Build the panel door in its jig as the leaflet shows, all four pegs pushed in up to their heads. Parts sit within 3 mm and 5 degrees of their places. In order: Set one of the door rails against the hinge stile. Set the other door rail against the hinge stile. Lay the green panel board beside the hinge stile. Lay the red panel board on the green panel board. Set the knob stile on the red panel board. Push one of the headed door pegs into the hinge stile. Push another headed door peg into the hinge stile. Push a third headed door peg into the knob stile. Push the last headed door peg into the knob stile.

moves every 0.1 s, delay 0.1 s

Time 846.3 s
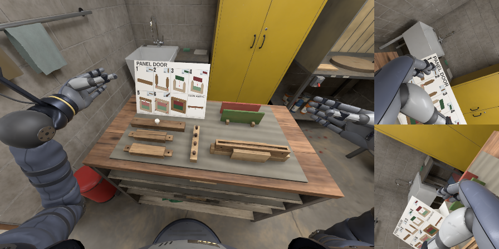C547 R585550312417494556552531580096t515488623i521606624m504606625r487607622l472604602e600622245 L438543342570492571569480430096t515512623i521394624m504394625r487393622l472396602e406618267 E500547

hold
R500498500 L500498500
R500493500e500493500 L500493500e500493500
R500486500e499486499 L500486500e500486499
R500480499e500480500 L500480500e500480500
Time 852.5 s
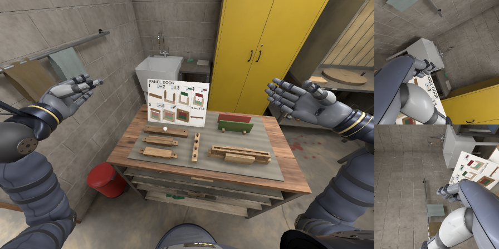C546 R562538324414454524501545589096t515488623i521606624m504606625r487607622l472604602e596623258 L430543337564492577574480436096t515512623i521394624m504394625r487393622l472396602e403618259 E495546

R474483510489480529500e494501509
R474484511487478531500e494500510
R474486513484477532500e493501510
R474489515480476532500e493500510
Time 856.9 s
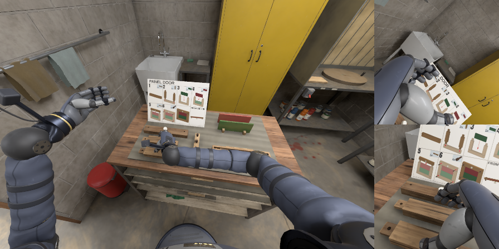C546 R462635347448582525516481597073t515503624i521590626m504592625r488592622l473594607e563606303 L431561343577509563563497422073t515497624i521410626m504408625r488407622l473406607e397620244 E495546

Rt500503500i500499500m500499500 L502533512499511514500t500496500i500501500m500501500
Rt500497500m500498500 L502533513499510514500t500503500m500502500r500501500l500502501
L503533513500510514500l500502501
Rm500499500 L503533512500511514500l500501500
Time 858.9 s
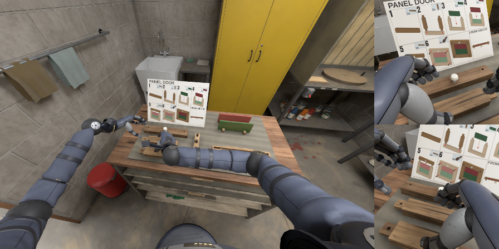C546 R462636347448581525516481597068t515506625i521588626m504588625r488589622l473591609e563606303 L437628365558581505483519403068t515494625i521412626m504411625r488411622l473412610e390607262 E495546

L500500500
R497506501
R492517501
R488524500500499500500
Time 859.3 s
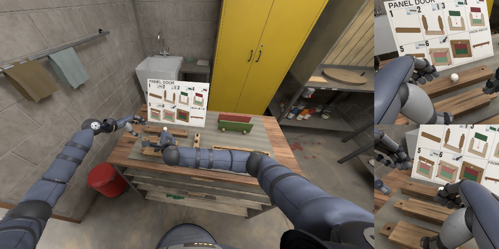C546 R460638347448581525516481597068t515506625i521588626m504588625r488589622l473591609e561607302 L437628365558581506483519403068t515494625i521412626m504411625r488411622l473412610e390607262 E495546

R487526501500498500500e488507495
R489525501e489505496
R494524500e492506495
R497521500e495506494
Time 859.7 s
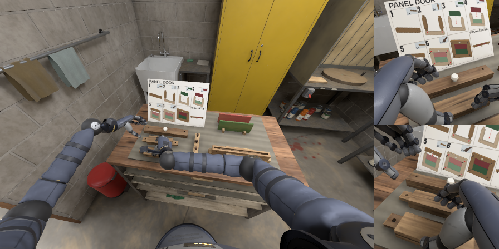C546 R456649347447582524514481597068t515506625i521588626m504588625r488589622l473591609e557610299 L437628365558581506483519403068t515494625i521412626m504411625r488411622l473412610e390607262 E495546

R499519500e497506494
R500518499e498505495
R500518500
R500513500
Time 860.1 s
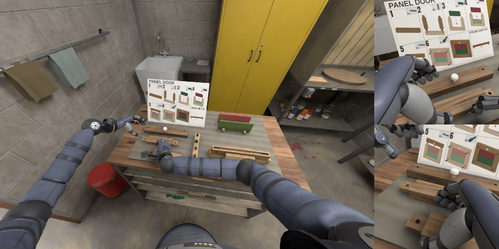C546 R455657347447582524514481597068t515505625i521588626m504588625r488589622l473591609e555612297 L437628365558581506483519403068t515494625i521412626m504411625r488411622l473412610e390607262 E495546

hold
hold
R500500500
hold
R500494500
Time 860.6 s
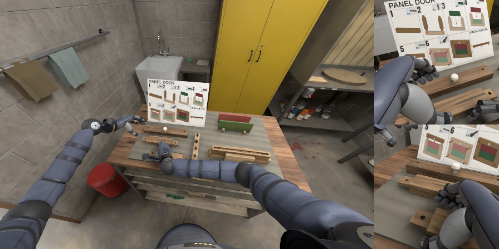C546 R455660347447582524515481597068t515505625i521588626m504588625r488589622l473591609e555613297 L437628365558581506483519403068t515494625i521412626m504411625r488411622l473412610e390607262 E495546

R500484500
R502478500
R506477498
R513483496e515494505
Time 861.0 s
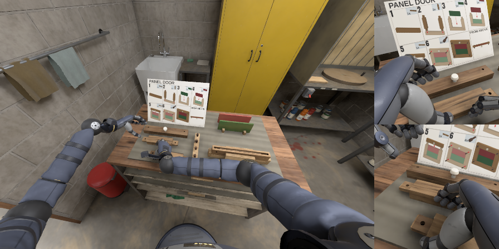C546 R456653347447581524515481597068t515505625i521588626m504588625r488589622l473591609e558611298 L437628365558581506483519403068t515494625i521412626m504411625r488411622l473412610e390607262 E495546

R521491494500501500500e521497501
R526497491500502500500e525500496
R528499490500502500500e526501494
R524502492500502500500e522502494
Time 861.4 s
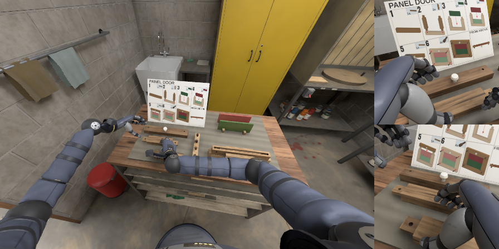C546 R465649344448582525517481597068t515505625i521588626m504588625r488589622l473591609e568611297 L437628365558581506483519403068t515494625i521412626m504411625r488411622l473412610e390607261 E495546

R517508494e515503494
R509514496e508504494
R503517499e501505494
R500518500e498505495
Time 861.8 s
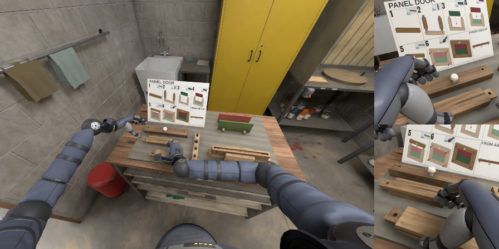C546 R472653342448582526518481597068t515505625i521588626m504588625r488589622l473591609e572612295 L437628365558581506483519403068t515494625i521412626m504411625r488411622l473412610e390607262 E495546

R500518500e497505495
R500513500e498504496
R500506500e499502499
hold
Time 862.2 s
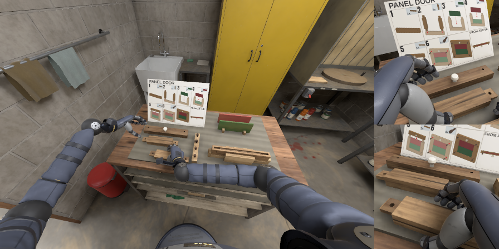C546 R472660342448582526518481597068t515505625i521588626m504588625r488589622l473591609e571614293 L437628365558581506483519403068t515494625i521412626m504411625r488411622l473412610e390607262 E495546

hold
hold
Rt500504500i500496500m500495500r500495500l500493501
hold
Rt500504500i500496500m500495500r500495500l500494500
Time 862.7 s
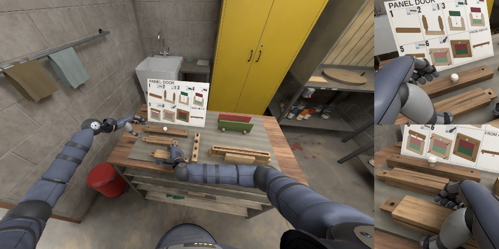C546 R471660342448582526518481597066t515506625i521587626m504587625r488588622l473589609e571614293 L437628365558581506483519403068t515494625i521412626m504411625r488411622l473412610e390607262 E495546

Rt500504500i500496500m500495500r500495500l500496500
Rt500504500i500496500m500495500r500495500l500496500
Rt500504500i500495500m500495500r500495500l500496500
Rt500504500i500495500m500495500r500495500l500496500
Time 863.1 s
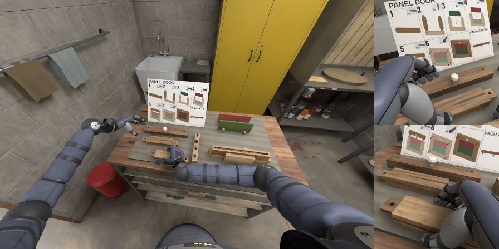C546 R471660342448582526518481597054t515511625i521581626m504580625r488581622l473581609e571614293 L437628365558581506483519403068t515494625i521412626m504411625r488411622l473412610e390607262 E495546

Rt500504500i500495500m500495500r500495500l500496500
Rt500504500i500500499m500495500r500495500l500496500
Rt500499500i500501500m500498500r500495500l500496500
Rt500516498i500491499m500497499r500497500
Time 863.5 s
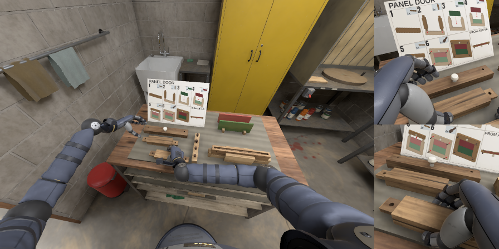C546 R471660342448582526518481597048t515514625i521579625m504574626r488574622l472574609e571614293 L437628365558581506483519403068t515494625i521412626m504411625r488411622l473412610e390607262 E495546

Rt502532492i500482497m500493497r500496499
Rt503543485i499477494m500490496r500494499
Rt503542486i499478495l500497500
R502491500501500500500t503542485i499475494m501489497
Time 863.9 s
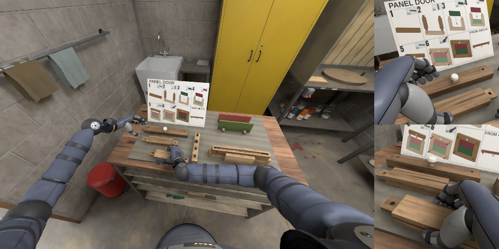C546 R471660342448582526518481597043t516517624i521577625m504573624r487574622l472574609e571614293 L437628365558581506483519403068t515494625i521412626m504411625r488411622l473412610e390607262 E495546

R506475499502499499500r501493498
R511463500503497497500e515484511
R516460502503496494500t502542485l501497500e519479514
R523465505505494491500e523477513
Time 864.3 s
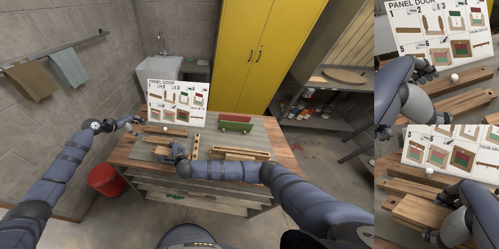C546 R476647343451583527513477596042t517517625i520577625m504572625r488573621l472572609e577608297 L437628365558581506483519403068t515494625i521412626m504411625r488411622l473412610e390607262 E495546

R531473509507492488500e529475510
R536479511508492487500e533473507
R538482511508491486500e533472504
R538484511508491486500t500542485m500491498r500495499e533471501
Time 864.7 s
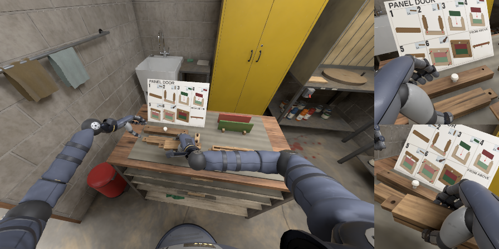C546 R491637347464588532496465593042t517517625i520577625m504572625r488573621l473572609e590597300 L437628365558581506483519403068t515494625i521412626m504411625r488411622l473412610e390607261 E495546

R537484511508491486500e532471499
R537484511508491486500e531472496
R537484511508491486500e530472493
R537484511508491486500e529472490
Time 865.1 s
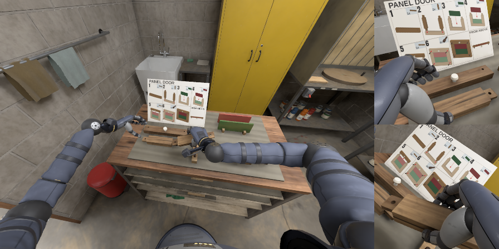C546 R508630352478589539475456586042t517517625i520577625m504572625r487573621l473572610e604584299 L437628365558581506483519403068t515494625i521412626m504411625r488411622l473412610e390607261 E495546

R538484510508491486500e528473487
R538485509508491486500t499542484e528475484
R538485507508491486500e527476481
R538486504508491486500e526477478
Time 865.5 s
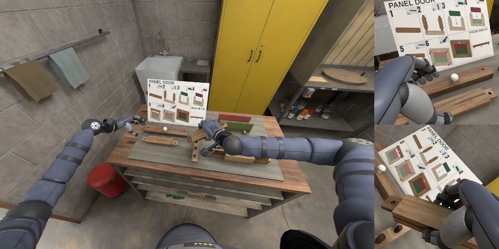C546 R523625357490588547456454577042t516517625i520577625m504572625r487573621l473572610e613576294 L437628365558581506483519403068t515494625i521412626m504411625r488411622l473412610e390607261 E495546

R539487502508490487500e525477475
R539489500508490487500e524480472
R539490498508490487500e523481469
R539491495508489487500
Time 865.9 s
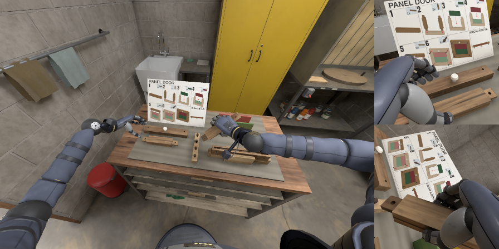C546 R540619358499582557436456563042t516517624i520577625m504572625r487573621l473572610e625566283 L437628365558581506483519403068t515494625i521412626m504411625r488411622l473412610e390607261 E495546

R539492492507488488500
R540492490507488488500
R540494487507488488500
R540495485507488488500
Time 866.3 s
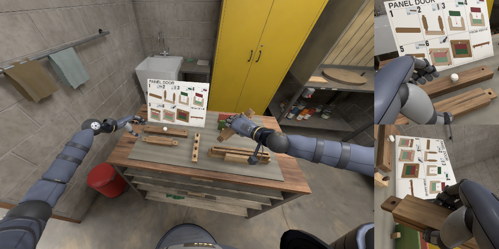C546 R560615354503574567417464543042t516517624i520577625m504572625r487573621l473572610e635558262 L437628365558581506483519403068t515494625i521412626m504411625r488411622l473412610e390607261 E495546

R540496483506488488500t499542485l499498500
R537497484505489489500
R530497486505491491500
R525498488504492492500
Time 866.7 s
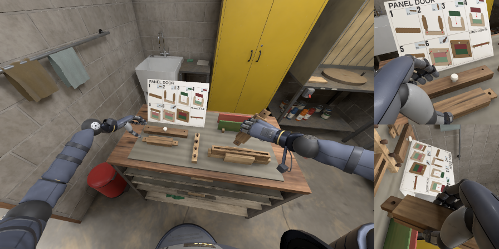C546 R576613347503567574406476525042t516517624i520577625m504572625r487573621l472572610e638554247 L437628365558581506483519403068t515494625i521412626m504411625r488411622l473412610e390607262 E495546

R525499488503492492500t498542485i501476494l500497499e501487482 Le500500501
R531498485504490491500e500485478
R538497483506488490500e499486476
R541496481506488489500e498488477
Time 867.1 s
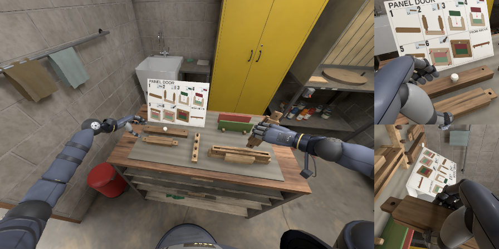C546 R590612341500561579401488509043t515517624i522577625m504572625r487574621l472573609e638548237 L437628365558581505483519403068t515494625i521412626m504411625r488411622l473412610e390607261 E495546

R539499482506489489500
R527508487504492492500
R515514493502495495500
R506510498
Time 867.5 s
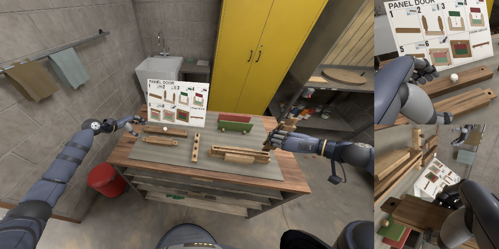C546 R602615336496556583400500496043t515517624i522577625m504572625r487574621l472573609e638546232 L437628365558581506483519403068t515494625i521412626m504411625r488411622l473412610e390607262 E495546

hold
hold
hold
hold
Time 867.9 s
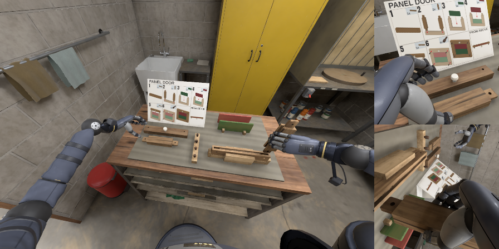C546 R602615336496556583400500496043t515517624i522577625m504572625r487574621l472573609e638546232 L437628365558581506483519403068t515494625i521412626m504411625r488411622l473412610e390607262 E495546

hold
R499502500500501499500
R497505499500502498500
R497505498
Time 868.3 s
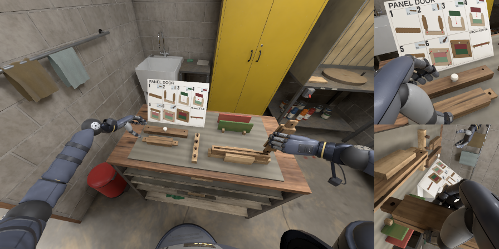C546 R602616336498556583400501497043t515517624i522577625m504572625r487574621l472573609e638546232 L437628365558581506483519403068t515494625i521412626m504411625r488411622l473412610e390607261 E495546

R498505499499501499500
R499504500
R499504500
R500504500
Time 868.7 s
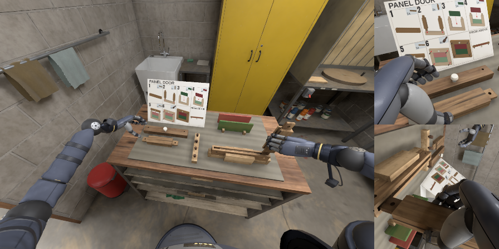C546 R601619335500557582400502498043t515517624i522577625m504572625r487574621l472573609e638547233 L437628365558581506483519403068t515494625i521412626m504411625r488411622l473412610e390607262 E495546

R500504500
R501504499
R502503499t500543485i499476494m501491498r501494499l501496500
hold
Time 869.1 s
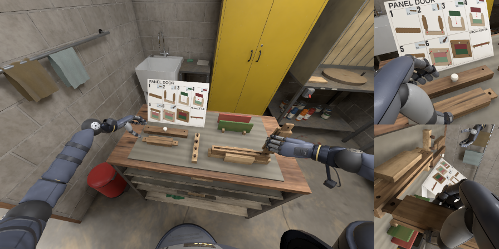C546 R602621335500557583400502498043t515517624i521577625m504572625r487574621l472573609e638548233 L437628365558581506483519403068t515494625i521412626m504411625r488411622l473412610e390607262 E495546

R500500500
hold
hold
R500503499501500500500
R500507499
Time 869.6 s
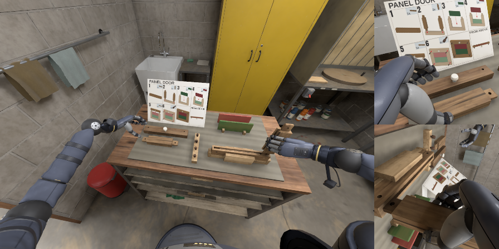C546 R602622335500556583400502498043t515517624i521576625m504572625r488574622l473573609e638548234 L437628365558581506483519403068t515494625i521412626m504411625r488411622l473412610e390607262 E495546

R500509499
R500511499
R499512500t501542485l499497500
R499511500
